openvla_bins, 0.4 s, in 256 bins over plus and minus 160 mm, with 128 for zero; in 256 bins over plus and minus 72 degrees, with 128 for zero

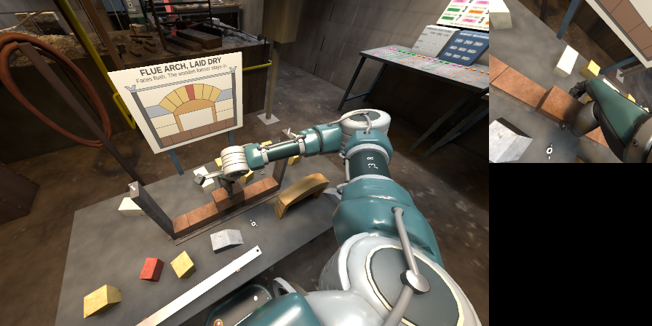R -64 111 628, 11 81 58, -44 -48 76, 51, tips 15 16 125, 24 82 126, 7 82 125, -10 42 56, -22 42 51. Base. Camera 684, 0 -66 -75

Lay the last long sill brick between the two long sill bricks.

128 129 129 132 126 130 97 128 128 128 128 128 128 128 128 128 128 128 128 128 128 128 128 128 128
